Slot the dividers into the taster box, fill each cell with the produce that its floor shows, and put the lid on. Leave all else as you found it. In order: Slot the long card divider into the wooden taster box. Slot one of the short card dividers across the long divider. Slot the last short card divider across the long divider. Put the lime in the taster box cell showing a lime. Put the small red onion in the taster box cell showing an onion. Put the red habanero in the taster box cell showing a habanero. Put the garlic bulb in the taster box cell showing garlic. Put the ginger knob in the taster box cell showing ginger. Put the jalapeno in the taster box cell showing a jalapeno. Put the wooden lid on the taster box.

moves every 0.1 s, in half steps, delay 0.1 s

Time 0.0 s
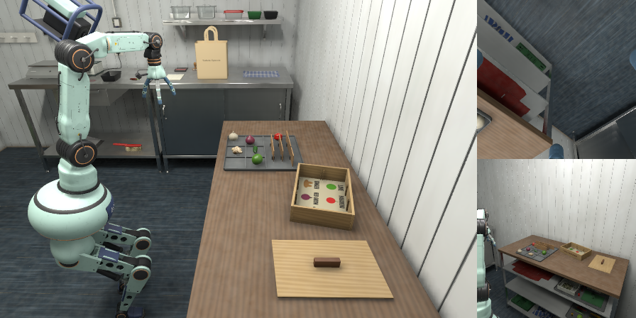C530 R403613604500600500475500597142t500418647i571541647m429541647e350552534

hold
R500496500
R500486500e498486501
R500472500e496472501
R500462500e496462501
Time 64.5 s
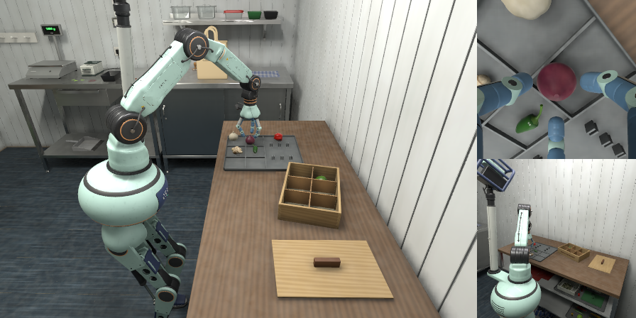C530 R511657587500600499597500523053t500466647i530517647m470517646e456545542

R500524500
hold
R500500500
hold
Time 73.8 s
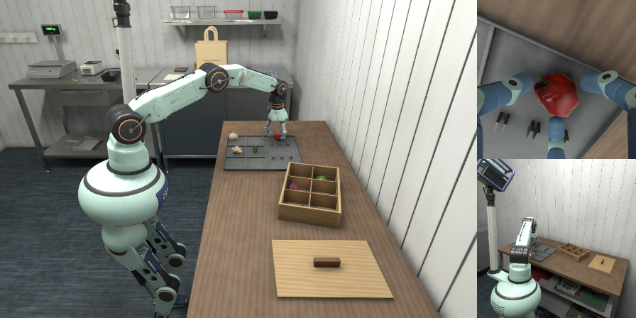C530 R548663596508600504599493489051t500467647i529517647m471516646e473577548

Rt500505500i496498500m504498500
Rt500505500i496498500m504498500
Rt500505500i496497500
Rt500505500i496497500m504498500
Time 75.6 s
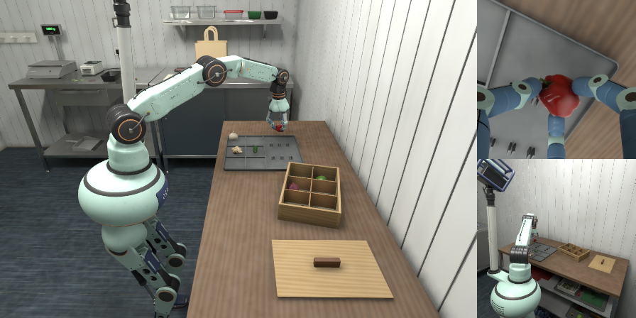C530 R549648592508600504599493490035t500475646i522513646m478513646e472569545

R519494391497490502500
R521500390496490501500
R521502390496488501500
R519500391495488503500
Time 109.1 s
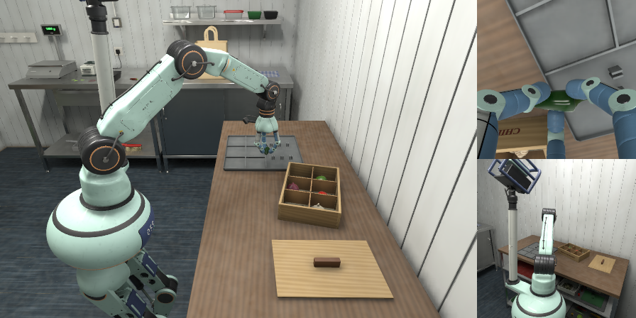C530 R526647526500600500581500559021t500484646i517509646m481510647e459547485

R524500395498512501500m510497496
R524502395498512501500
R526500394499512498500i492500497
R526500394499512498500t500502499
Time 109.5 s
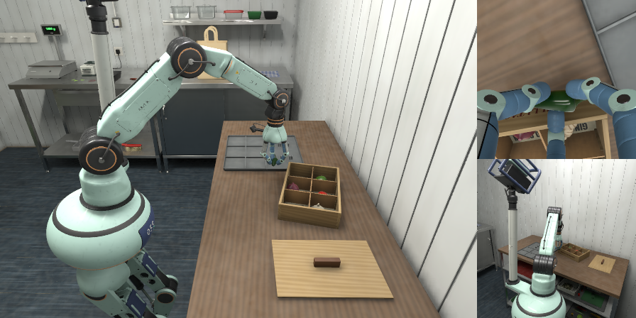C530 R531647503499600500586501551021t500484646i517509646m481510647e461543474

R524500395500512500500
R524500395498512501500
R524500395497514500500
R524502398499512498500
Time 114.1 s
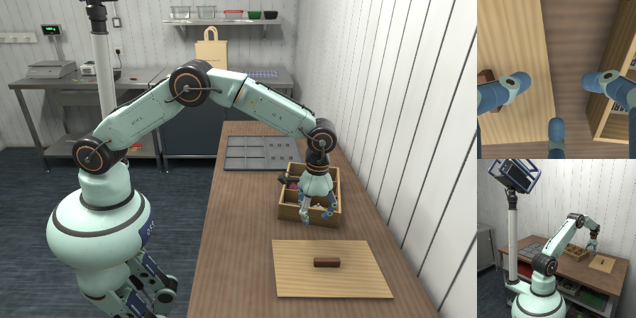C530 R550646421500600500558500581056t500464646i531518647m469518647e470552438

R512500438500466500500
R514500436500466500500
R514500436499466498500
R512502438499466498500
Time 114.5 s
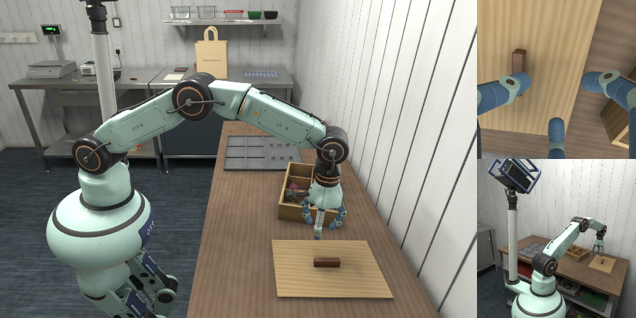C530 R553646407500600499535501594056t500464646i531518647m469518647e473559431

R510510441500466500500
R510522449498466501500
R509534467498472501500
R505540489500480500500
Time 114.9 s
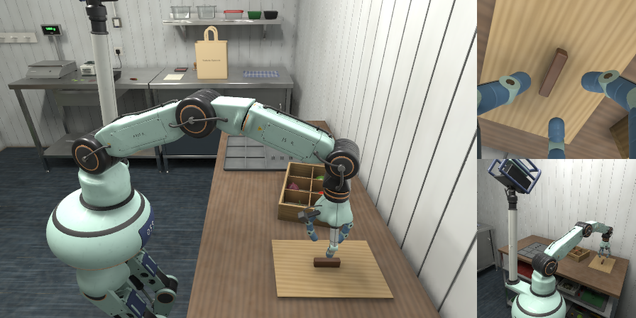C530 R556650395500600499511501599056t500464646i531518647m469518647e475567424

R500526500499488498500
hold
R500500500
hold
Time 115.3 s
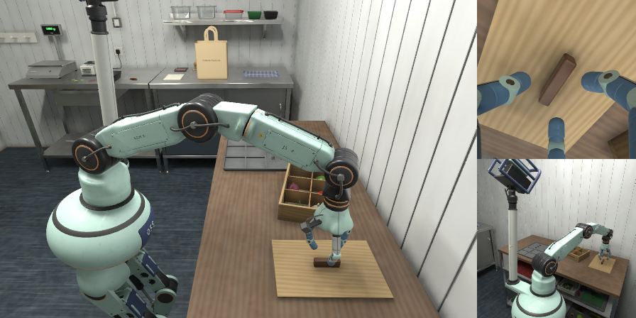C530 R556654394500600499503501600056t500464646i531518647m469518647e476570423

R502504499
R504522502
R508542501502502499500
R507550500
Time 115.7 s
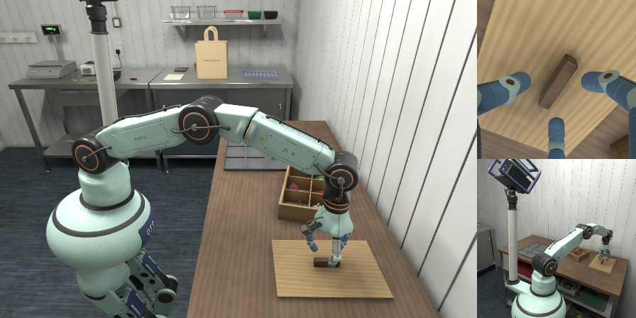C530 R556657395500600499503501600056t500464646i531518647m469518647e477572423

R504546499
R500526500
hold
R500500500
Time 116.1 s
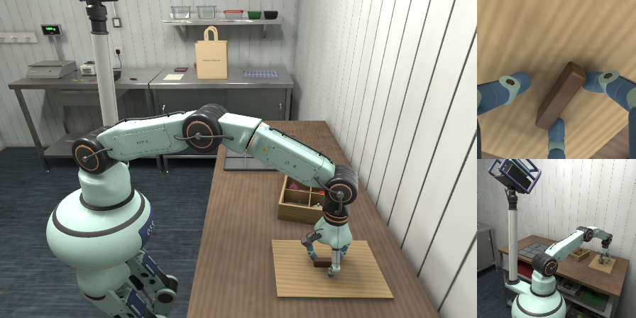C530 R557665394501600499504501600056t500464646i531518647m469518647e478577423

hold
hold
hold
Rt500512502i492496500m508495500
Rt500515500
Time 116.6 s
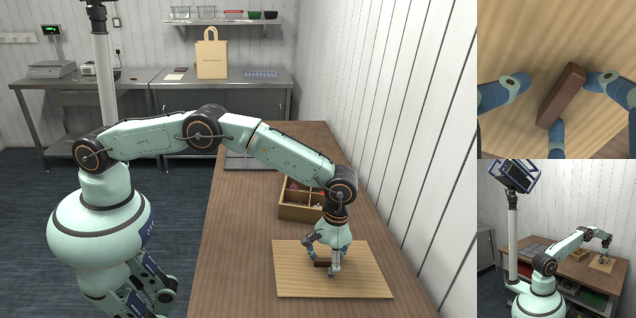C530 R557665394501600499504501600056t500464646i531518647m469518647e478577423

Rt500518498i493496500
Rt500521494m507496499
Rt500520494m508496499
Rt500519493m508495499
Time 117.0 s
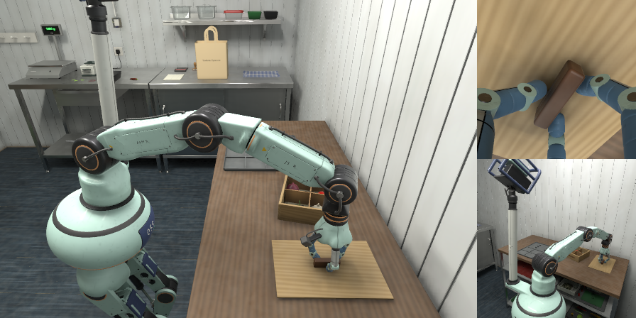C530 R557665395501600499504501600031t500484645i523514647m476514647e478577423

Rt500518494i499498500
Rt500518492i499494499m505490497
Rt500519491i498490498m503486496
Rt500519490i497486497m501484495
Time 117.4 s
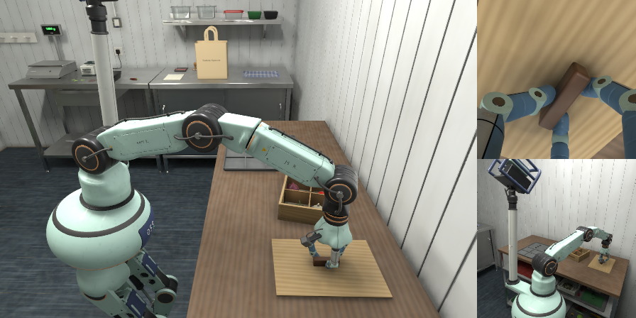C530 R557665394501600499504501600028t500491645i524518647m479518648e478577422

Ri497482496m500484495
Ri495481495
R500496500
R500470500
R500440500
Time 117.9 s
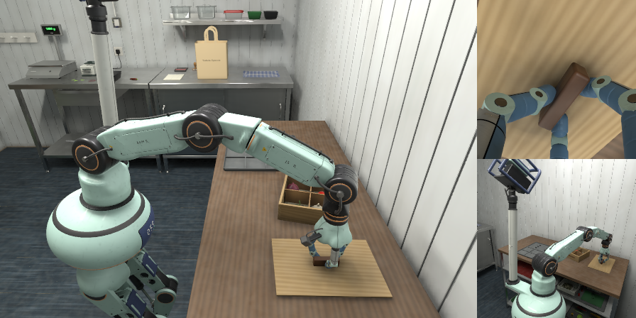C530 R557665395501600499504501600028t500491646i523517647m477517647e478577423

R500416500
R499408506500498500500
R501426529500486500500
R504456554498474501500
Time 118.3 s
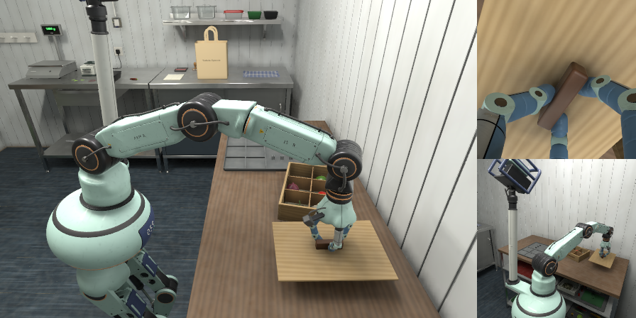C530 R557647396501600499502501600028t500490647i523516647m478517646e476570424

R505480570498466501500
R507492576498464501500
R507500576498462501500
R507502576498462501500
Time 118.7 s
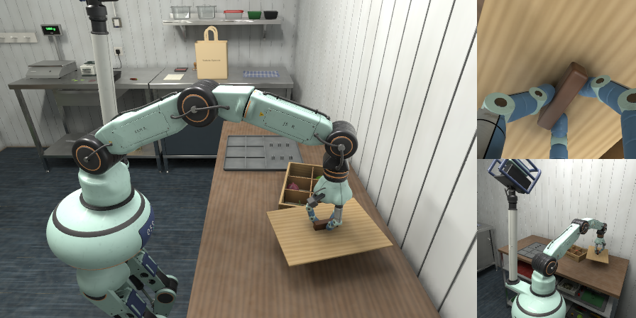C530 R558643408501600498481502598028t500490647i523516647m478516646e475563431

R505502577500462500500
R505500577499464498500
R504500575499464498500
R505500577499462498500
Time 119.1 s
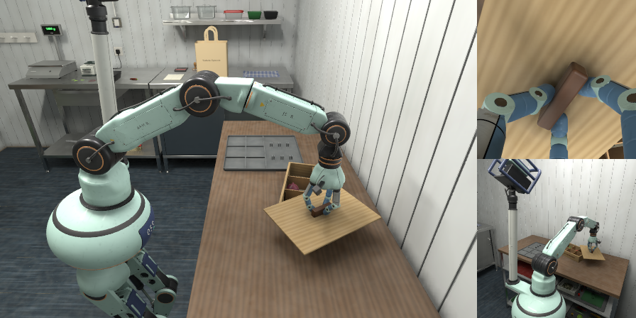C530 R559644427502600497451504587028t500490647i523516647m478517646e475560439

R507500576499462498500
R507500576497462500500
R505502577497462500500
R505502577499464498500
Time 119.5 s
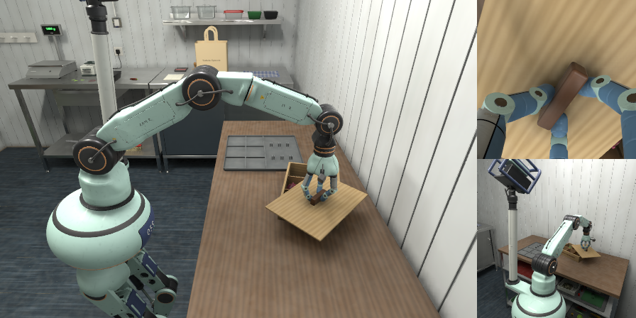C530 R561644444504600496428505569028t500490647i523516647m478517646e475558447

R506500574500464500500
R506500574500464500500
R505502577500462497500
R506500574500464497500
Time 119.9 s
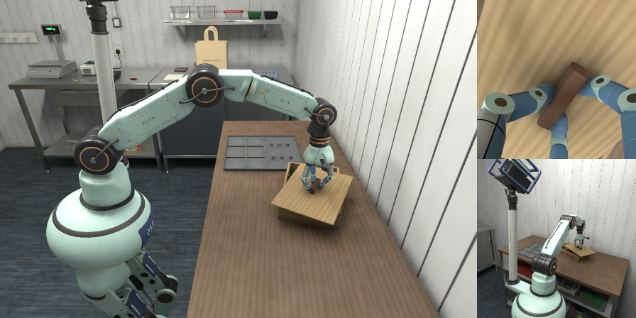C530 R562645458505600496414506550028t500490647i523516647m478517646e475559455

R504498565499470498500
R505500553499478498500
R502500530500488500500
hold
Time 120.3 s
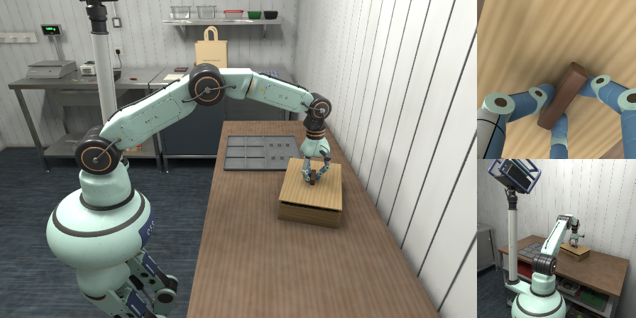C530 R563645473507600497405508529028t500490647i523516647m478517646e475560462

R500498500502500499500
hold
hold
hold
R498502501497500500500
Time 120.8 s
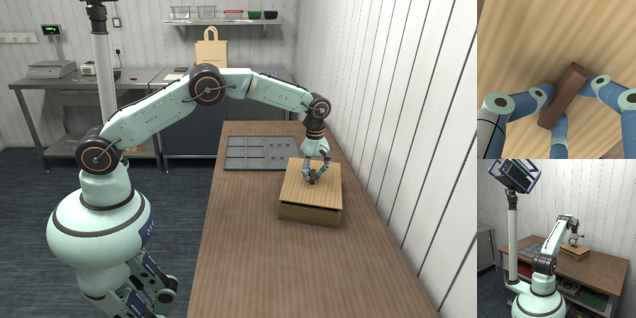C530 R563645474508600498404508528028t500490647i523516647m478517646e475560462

R500506503
R498508504497500500500
R500508503496500501500
R498508501497500500500
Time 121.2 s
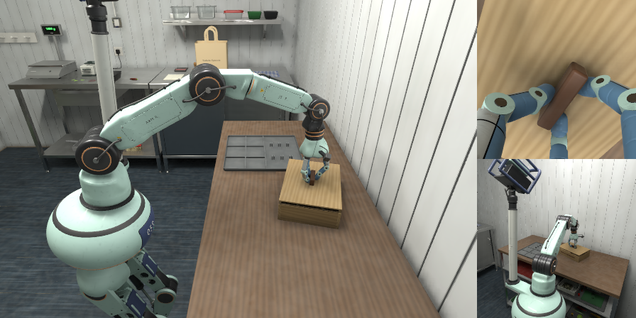C530 R563647474508600496404509527028t500490647i523516647m478517646e475560463

R498508501
R500506500
R500506500
R500506500
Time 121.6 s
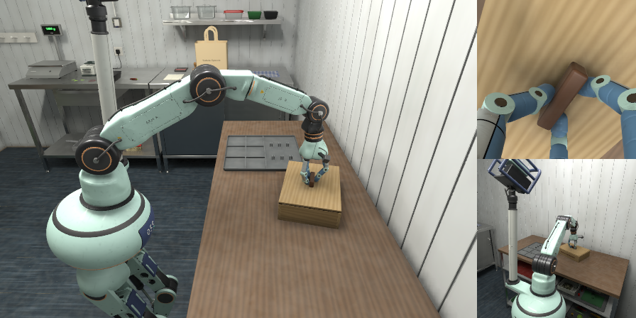C530 R563649474508600495404509527028t500490647i523516647m478517646e476561463

R500506500
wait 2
Rt500510495i500499500m500498501
Rt500499500i500500501m501500500
R500504500t500498500i502501500m498501500
R500498500t500495500i504500500m496501500
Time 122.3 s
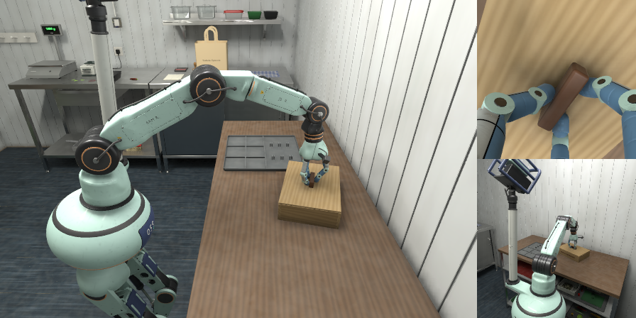C530 R563649474508600495404509527030t500489647i523518648m478518646e476561463

R500472500t500484499i510503499m489503500
R500444500t500474499i517506499m481506500
R499426498t500480500i517506498m485505500
R499424498i507502499m493502500
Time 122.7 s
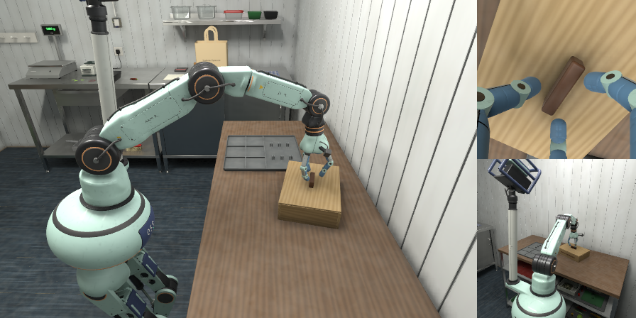C530 R563643474508600495404509527051t500474647i532520647m468521646e475559463

R500430500t500498500i497498500m501498500
R498448501i491495501m506496500
R500470500m508495500
Ri495497500
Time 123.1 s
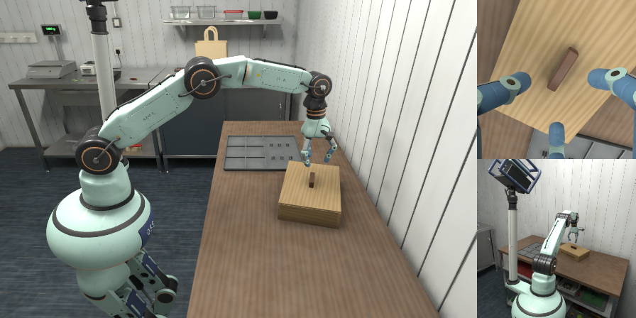C530 R563628474508600495404510527062t500464647i535520647m464521646e472555463

hold
hold
hold
hold
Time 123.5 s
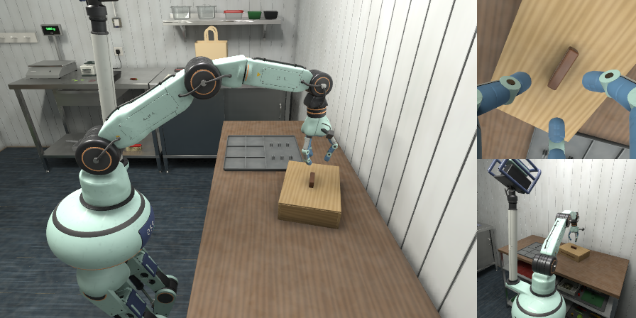C530 R563628474508600495404509527056t500464646i532518647m469518646e472556463

hold
hold
hold
hold
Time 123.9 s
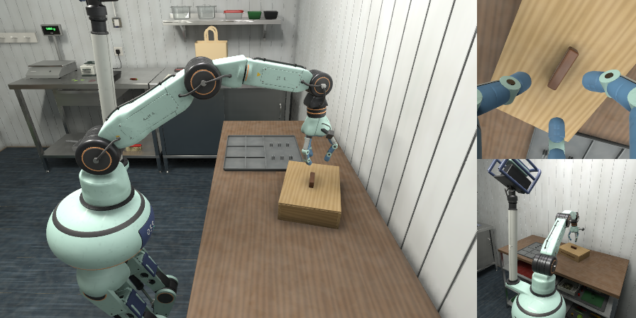C530 R563628474508600495404509527056t500464646i532518647m469518646e472556463

hold
hold
hold
hold
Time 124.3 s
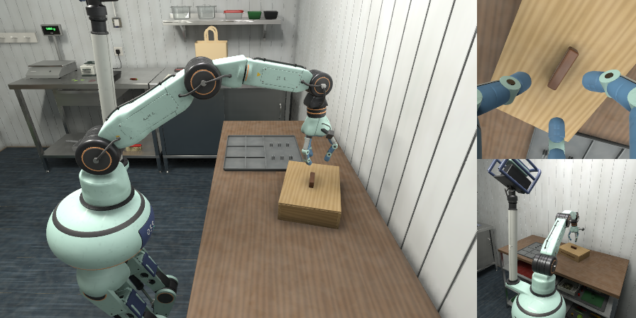C530 R563628474508600495404509527056t500464646i532518647m469518646e473556463

done
